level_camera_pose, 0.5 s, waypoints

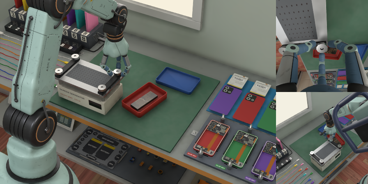R -97 1080 1343, 0 100 1, 91 -1 40, 36, tips 0 -26 147, 22 13 146, -23 13 147. Base. Camera 1222, -1 66 75, 100 2 0
R476770586500600501591499540036t500500500i500500500m500500500 B500500500

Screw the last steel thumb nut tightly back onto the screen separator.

R476770586500600500506500600036m501500499
